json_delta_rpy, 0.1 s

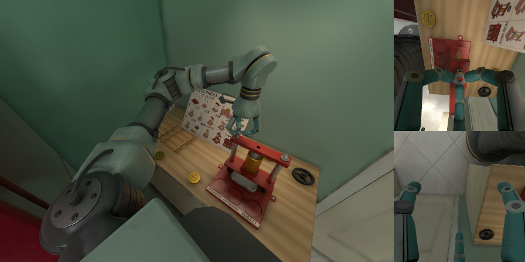R 399 -289 190, 0 0 -100, 37 93 0, 142, tips 0 -82 147, 71 41 147, -71 41 147. L 480 207 265, 0 0 -100, 78 63 0, 19, tips 0 18 132, 15 -9 132, -15 -8 132. Base. Head 44 39. Camera 88 58 593, 56 53 -64, 69 -72 0

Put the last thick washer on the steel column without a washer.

{"left": {"grip": 0.03}}
